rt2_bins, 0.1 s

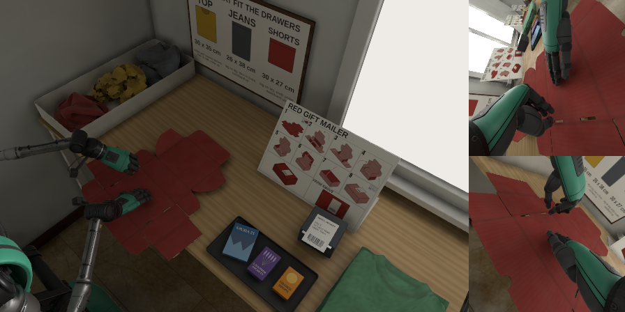R 424 -20 770, 0 1 -100, 94 35 1, 30, tips 55 104 74, 27 144 96, 4 153 102, -17 145 97, -40 123 85. L 535 97 822, 41 12 -91, -30 95 -1, 3, tips 13 -36 123, 23 -53 127, 4 -56 125, -12 -56 122, -28 -57 109. Base. Camera 171 -729 1854, 50 43 -76, 66 -75 1

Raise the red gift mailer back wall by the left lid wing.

0 128 128 128 128 128 128 215 128 128 128 128 128 128 128 128 128 128 128 128 128 128 128 130 130 131 121 132 138 175 128 129 128 127 127 128 128 127 128 128 126 128 128 126 128 128 128 128
